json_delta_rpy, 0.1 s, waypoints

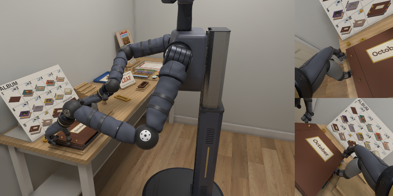R 538 115 855, 22 2 -97, 96 16 22, 52, tips 23 15 124, 23 82 125, 6 83 125, -10 40 66, -21 39 60. L 567 350 843, -1 -11 -99, -100 5 1, 48, tips 21 -15 124, 24 -78 125, 6 -79 125, -10 -40 66, -21 -39 60. Base. Camera 49 1151 1436, 14 -91 -40, -99 -15 -1

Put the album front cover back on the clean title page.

{"right": {"position": {"x": -0.3, "y": -1.6, "z": 30.1}, "rotation": {"roll": 0.1, "pitch": 0.1, "yaw": -0.1}, "grip": 0.57, "thumb": {"thumb_x": -5.8, "thumb_y": -2.8, "thumb_z": 0.2}, "index": {"index_x": 0.0, "index_y": 0.2, "index_z": 0.0}, "ring": {"ring_x": 0.0, "ring_y": 0.0, "ring_z": 0.2}, "little": {"little_x": 0.3, "little_y": 0.1, "little_z": -0.8}}, "left": {"position": {"x": 2.0, "y": -0.4, "z": 29.7}, "rotation": {"roll": 0.1, "pitch": -0.4, "yaw": 0.4}, "thumb": {"thumb_x": -2.8, "thumb_y": 0.0, "thumb_z": 0.0}, "index": {"index_x": -0.6, "index_y": -0.6, "index_z": 0.3}, "ring": {"ring_x": 0.0, "ring_y": 0.0, "ring_z": 0.1}, "little": {"little_x": 0.2, "little_y": 0.0, "little_z": 0.1}}, "base": {"forward": -0.2, "left": 0.0, "turn_left": 0.0}}
